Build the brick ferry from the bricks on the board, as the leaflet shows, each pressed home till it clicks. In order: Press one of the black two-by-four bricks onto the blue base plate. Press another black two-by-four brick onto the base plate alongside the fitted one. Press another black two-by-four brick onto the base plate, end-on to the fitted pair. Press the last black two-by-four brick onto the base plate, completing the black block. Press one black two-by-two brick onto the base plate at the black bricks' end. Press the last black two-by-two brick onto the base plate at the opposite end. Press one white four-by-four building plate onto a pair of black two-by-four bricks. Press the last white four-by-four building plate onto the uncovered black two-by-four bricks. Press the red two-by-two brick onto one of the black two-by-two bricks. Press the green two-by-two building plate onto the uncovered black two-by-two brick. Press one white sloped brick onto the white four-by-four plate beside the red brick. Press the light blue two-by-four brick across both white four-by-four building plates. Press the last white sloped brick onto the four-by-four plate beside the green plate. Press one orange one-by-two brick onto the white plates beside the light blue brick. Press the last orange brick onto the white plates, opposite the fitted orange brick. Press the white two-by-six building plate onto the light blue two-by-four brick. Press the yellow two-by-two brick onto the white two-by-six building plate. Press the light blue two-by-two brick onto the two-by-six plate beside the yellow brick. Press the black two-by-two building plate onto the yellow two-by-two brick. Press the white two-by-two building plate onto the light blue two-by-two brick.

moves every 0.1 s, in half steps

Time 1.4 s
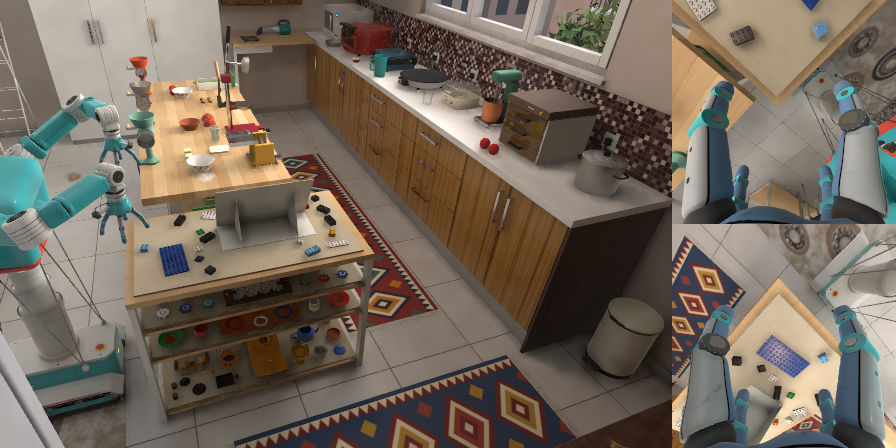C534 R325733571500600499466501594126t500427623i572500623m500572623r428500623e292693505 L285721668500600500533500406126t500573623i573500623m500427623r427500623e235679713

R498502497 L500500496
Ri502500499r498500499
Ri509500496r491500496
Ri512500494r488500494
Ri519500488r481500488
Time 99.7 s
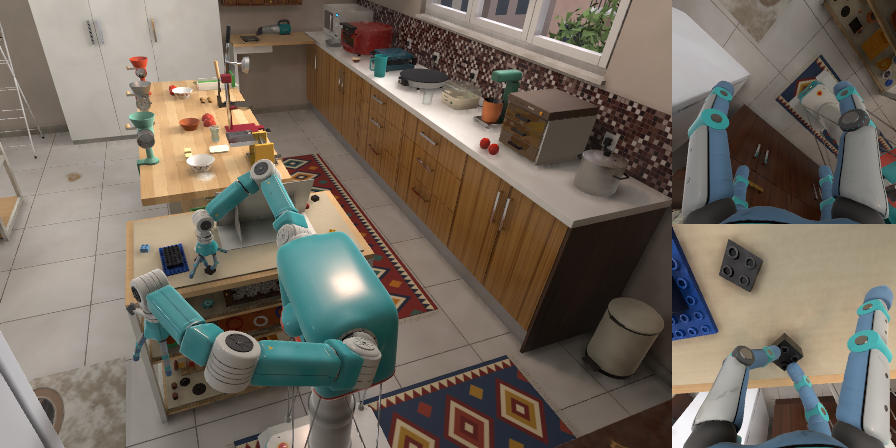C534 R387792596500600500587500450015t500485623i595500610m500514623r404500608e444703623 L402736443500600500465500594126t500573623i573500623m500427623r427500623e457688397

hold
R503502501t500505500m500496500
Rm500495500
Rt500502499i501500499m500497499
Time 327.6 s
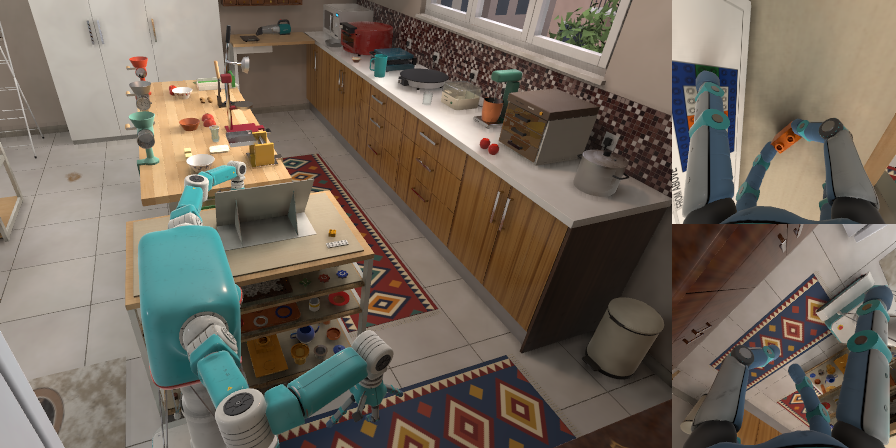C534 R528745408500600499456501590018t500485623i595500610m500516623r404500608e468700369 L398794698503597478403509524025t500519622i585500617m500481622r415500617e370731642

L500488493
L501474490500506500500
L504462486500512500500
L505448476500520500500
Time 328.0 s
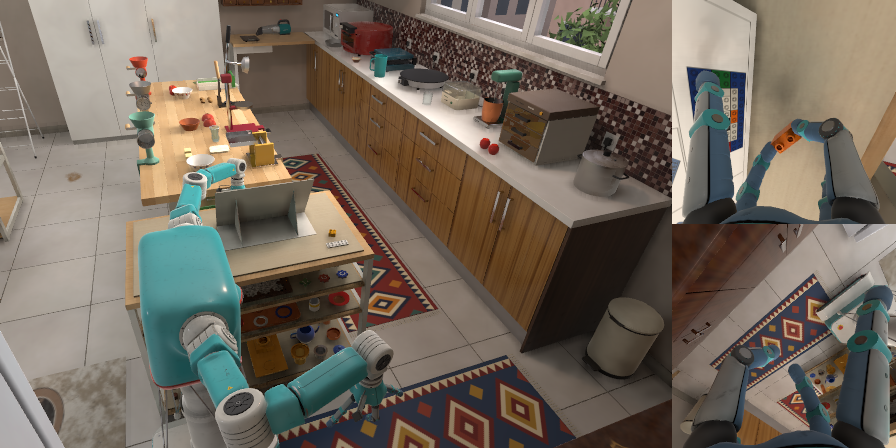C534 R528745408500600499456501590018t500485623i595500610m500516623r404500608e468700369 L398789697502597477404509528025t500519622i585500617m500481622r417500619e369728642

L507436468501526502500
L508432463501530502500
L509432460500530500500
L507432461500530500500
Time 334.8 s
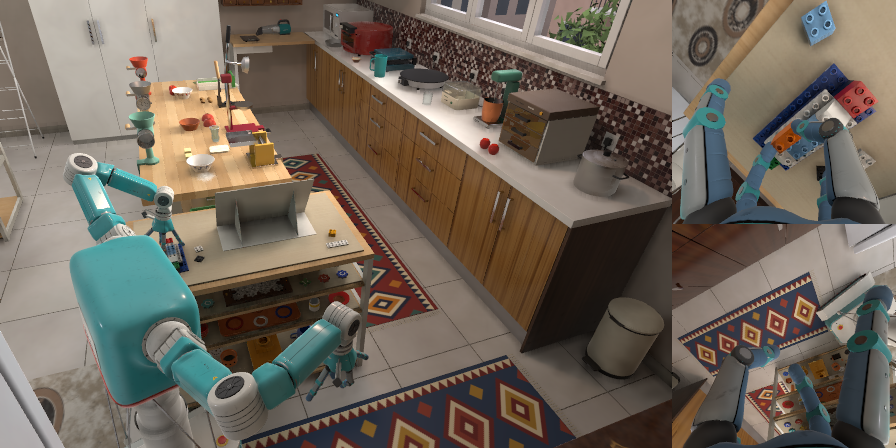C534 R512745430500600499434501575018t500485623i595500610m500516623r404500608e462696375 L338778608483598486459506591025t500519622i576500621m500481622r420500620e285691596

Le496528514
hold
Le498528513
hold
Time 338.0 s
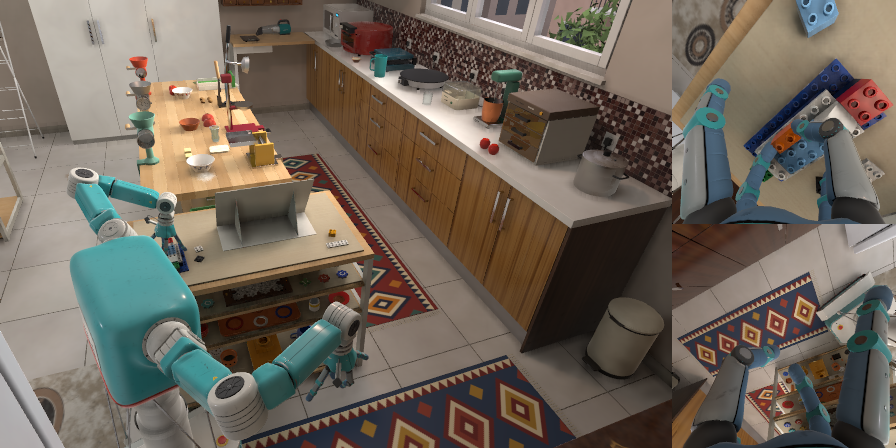C534 R512745430500600499434501575018t500485623i595500610m500516623r404500608e461696375 L339786609484598486460507591025t500519622i576500621m500481622r419500620e281706599

hold
L501498497
hold
hold
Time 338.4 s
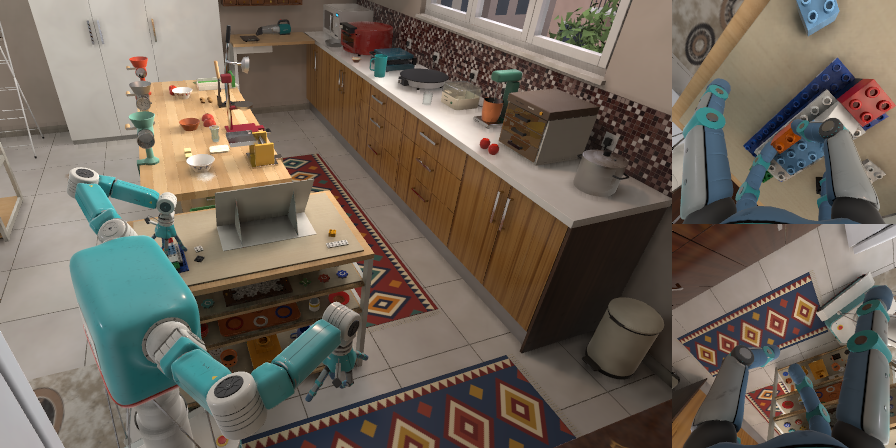C534 R512745430500600499434501575018t500485623i595500610m500516623r404500608e461696375 L339786609484598485460507591025t500519622i576500621m500480622r419500620e281706599

hold
hold
L499500498
hold
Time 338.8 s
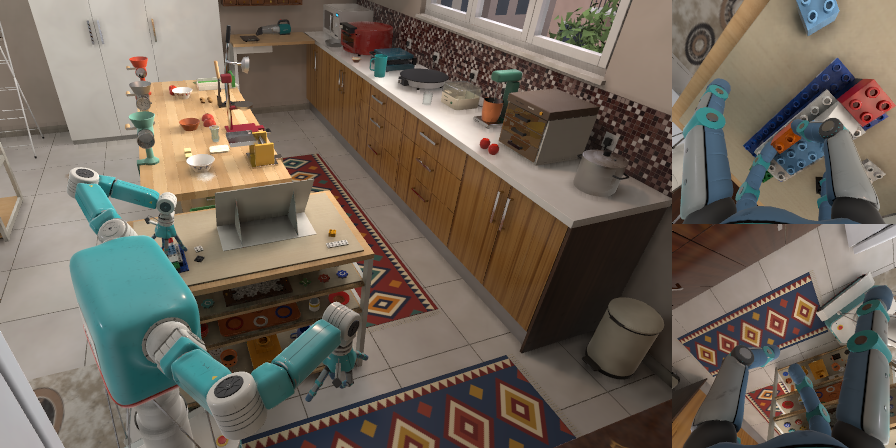C534 R512745430500600499434501575018t500485623i595500610m500516623r404500608e461696375 L339786609484598485460507591025t500519622i576500621m500480622r419500620e281706600

L498504497e518484511
L498508497
L500514496
L500520496
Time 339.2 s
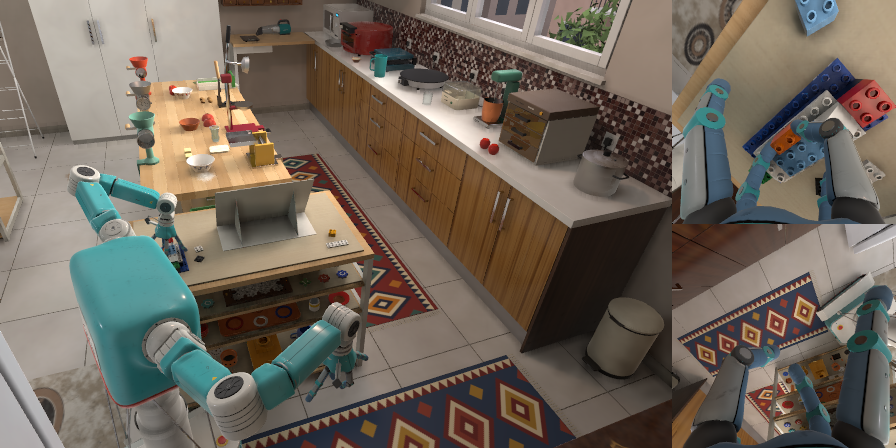C534 R512745430500600499434500575018t500485623i595500610m500516623r404500608e461696375 L339786609484598486460507591025t500519622i576500621m500480622r419500620e283704600

Li499500501m500532479
hold
hold
hold
L500510496
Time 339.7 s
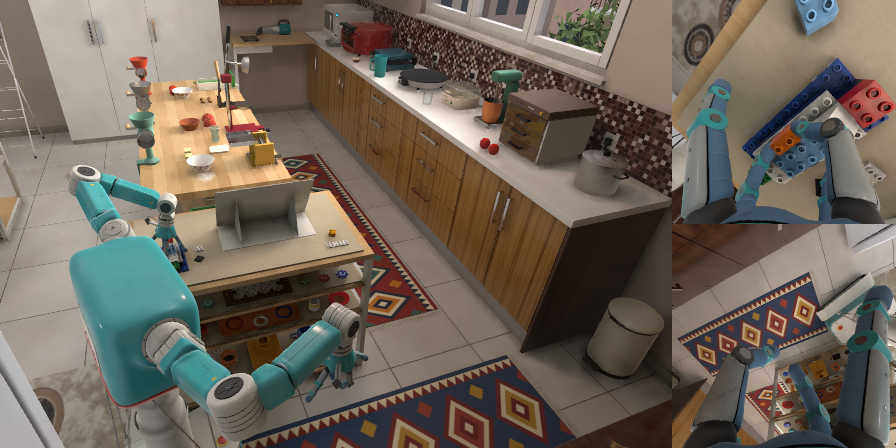C534 R512745429500600499434500575018t500485623i595500610m500516623r404500608e461696375 L339787609484598486460506591025t500518621i575500622m500480621r419500620e283704600

L500504496
L500500496
L500498496
L500498496
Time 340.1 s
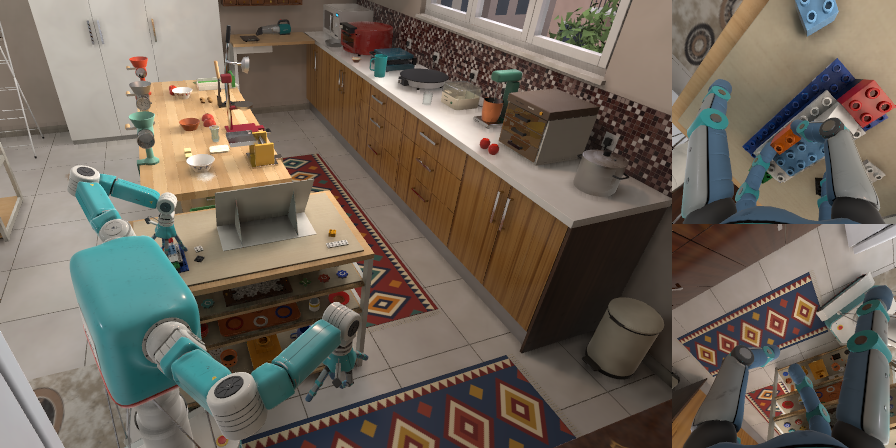C534 R512745430500600499434501575018t500485623i595500610m500516623r404500608e461696375 L339786609484598486459507591025t500519622i575500622m500480622r419500620e282704600

hold
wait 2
L499498498497500499500
hold
hold
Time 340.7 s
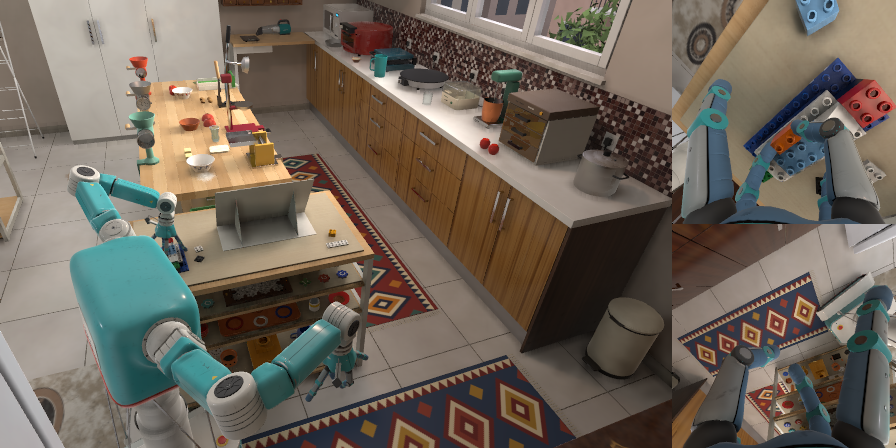C534 R512745430500600499434501575018t500485623i595500610m500516623r404500608e461696375 L339786609484597484460508591025t500519622i575500622m500480622r418500620e282704600

hold
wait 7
L500500496
L500504496
L501510497
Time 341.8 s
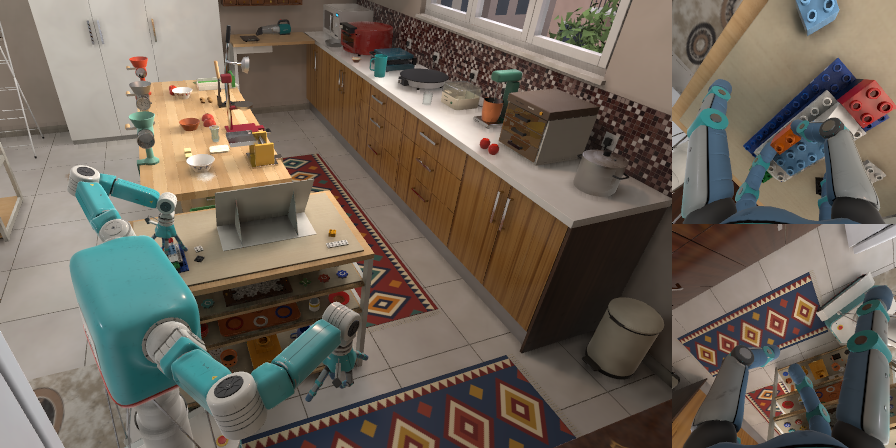C534 R512745430500600499434501575018t500485623i595500610m500516623r404500608e461696375 L339786609484598484460508591025t500519621i575500622m500480622r418500619e282704600

L501516497
L498520497500500500500
L498520497
hold
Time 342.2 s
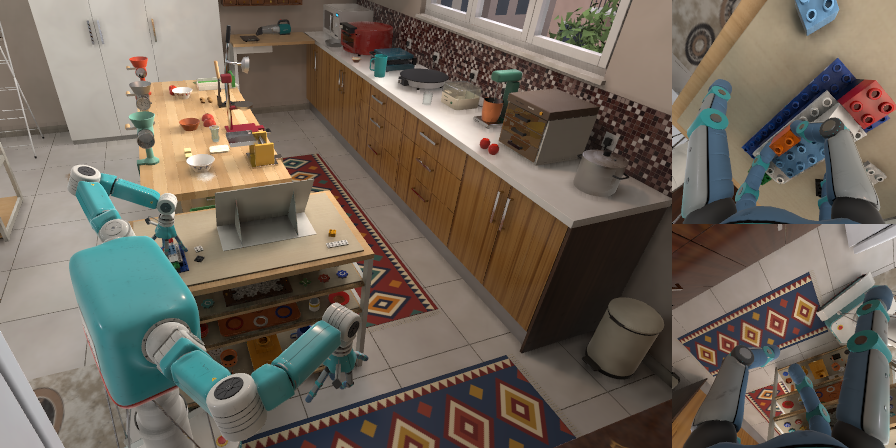C534 R512745429500600500434500575018t500485623i595500610m500516623r404500608e461696375 L339787609484598485460507591025t500518621i575500622m500480621r418500619e283703600

hold
hold
L501512497
L501506497
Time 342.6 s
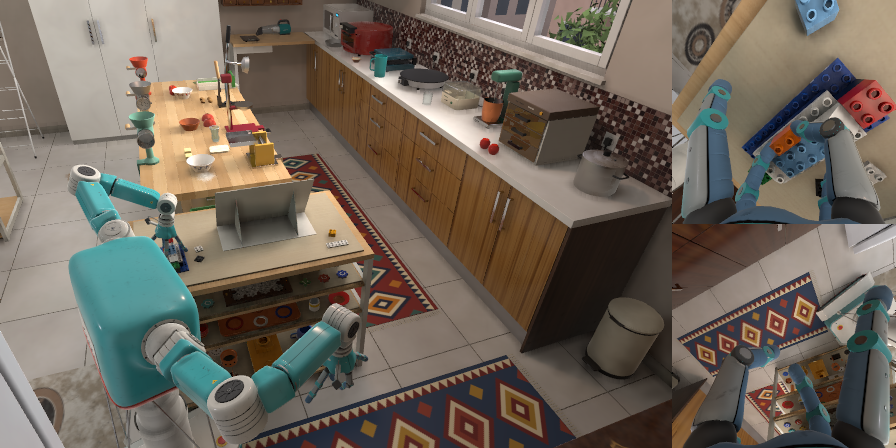C534 R512746429500600500434500575018t500485623i595500610m500516623r404500608e462697375 L339786609484598485459507591025t500518621i575500622m500480622r418500619e283703601

L501502497
L500498496
Lt500479488
hold
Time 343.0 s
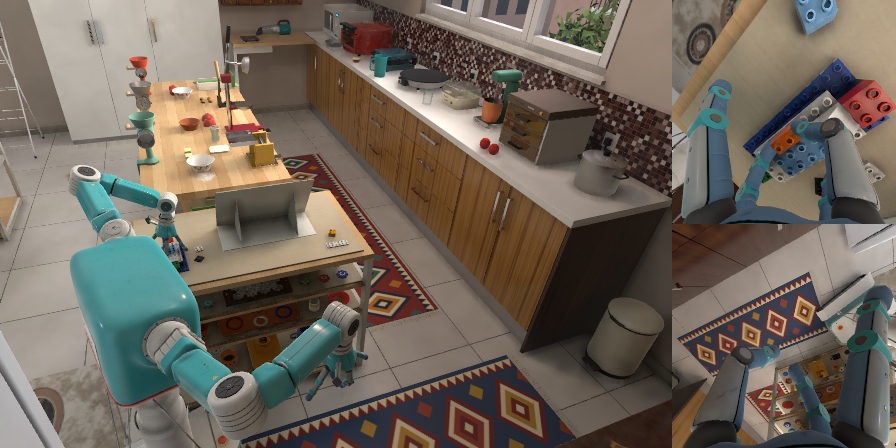C534 R512745430500600499434501575018t500485623i595500610m500516623r404500608e461696375 L339786609484598485459508591025t500519621i575500622m500480622r418500619e283704600

hold
L498500497
hold
L499500498498500501500
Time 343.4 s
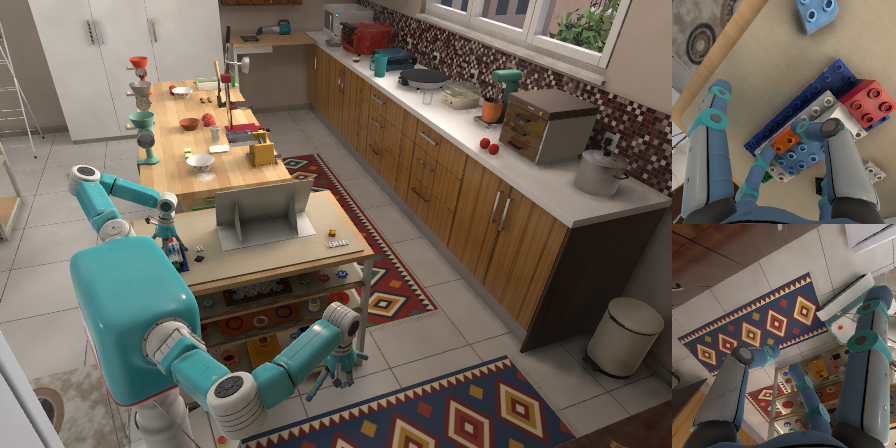C534 R512745430500600499434501575018t500485623i595500610m500516623r404500608e461696375 L339786609484598485460508591025t500519621i575500622m500480622r418500619e283704600

L498500501
L497500499498498501500
hold
L500498496
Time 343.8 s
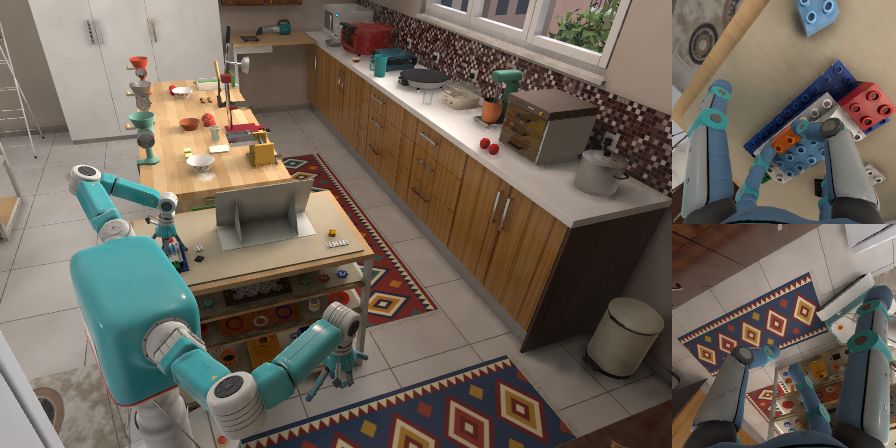C534 R512745430500600499434501575018t500485623i595500610m500516623r404500608e461696375 L339786609483597483459509591025t500519621i575500622m500480622r417500619e283703600

hold
hold
L500498496500502500500
hold
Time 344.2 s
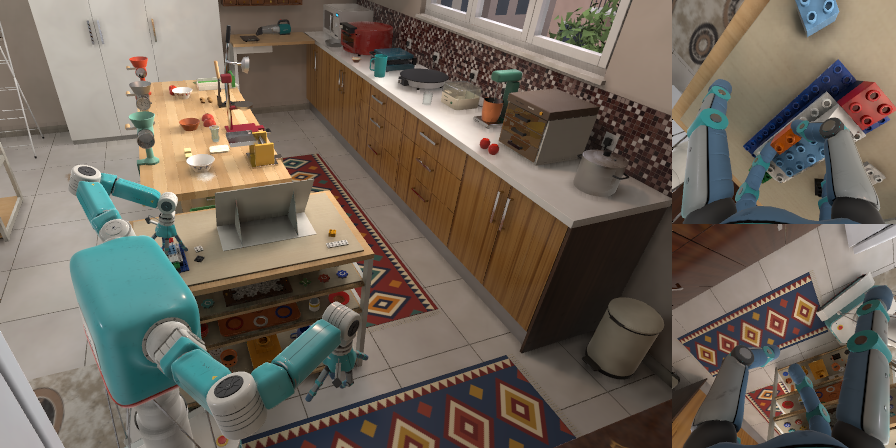C534 R512745430500600499434501575018t500485623i595500610m500516623r404500608e461696375 L339786609483597483459509591025t500519622i575500622m500480622r417500619e283703600

hold
hold
L501502497
L501508497
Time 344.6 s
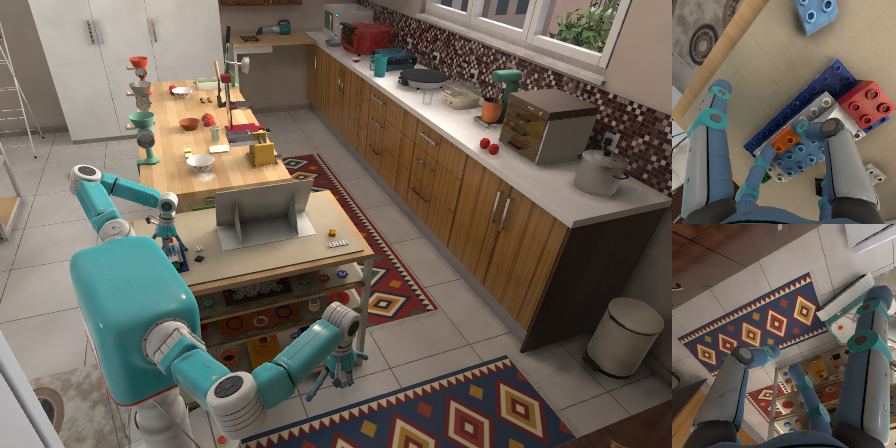C534 R512745430500600499434501575018t500485623i595500610m500516623r404500608e461696375 L339786609483597483460509591025t500519622i575500622m500480622r417500619e283703601

L500514496
L498516497
L499512498
hold
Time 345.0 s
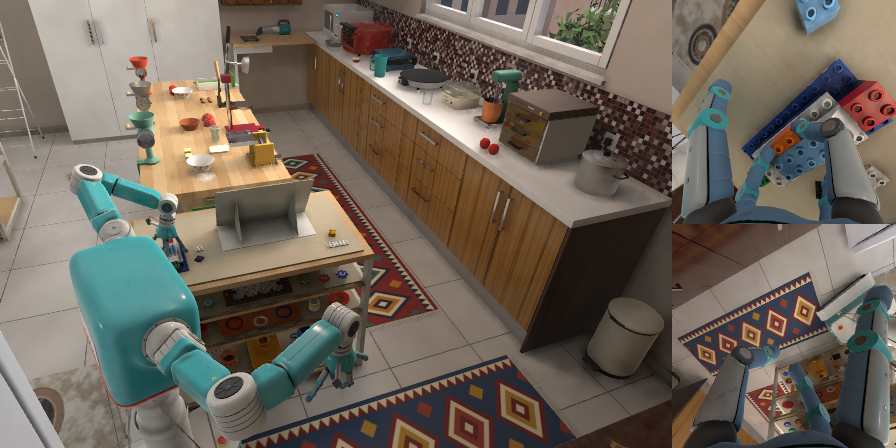C534 R512745429500600499434500575018t500485623i595500610m500516623r404500608e461696375 L339787609483597484459508591025t500519621i575500622m500480622r417500619e284703601

hold
L500508496t500489495m500518492r499500499
L500504496t500501500m500501500r499500500
L501502497t500501500m500499500
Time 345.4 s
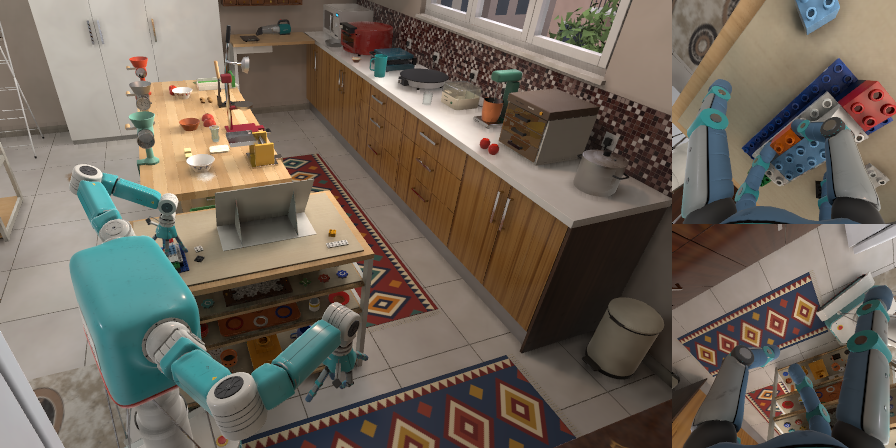C534 R512745430500600499434501575018t500485623i595500610m500516623r404500608e461696375 L339787609483597483459508591028t500520622i575500622m500479622r418500620e284703601

L499494498t500502500m500498500r499500499
L498468497m500498500
L500446496i501500499m500500499
L500458504t500503500i505500498m500497500r498500499
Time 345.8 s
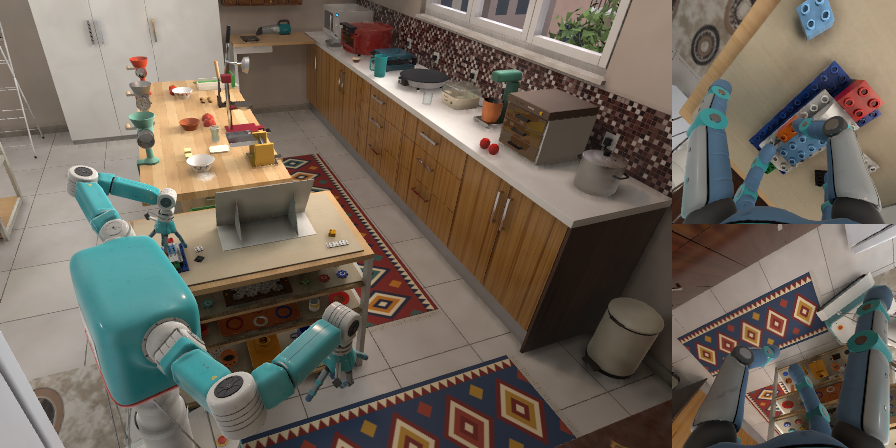C534 R512745430500600499434501575018t500485623i595500610m500516623r404500608e461696375 L339780609483597484460508591031t500522622i575500622m500477622r418500619e282704599

L499484519502498499500t500505501i512500494m500496501r492500495
L498498540503496498500i514500492m500496501r490500493
L496498558503496498500t500503501m500497501r490500492
L497498574504496495500t500502501i505500496r493500494
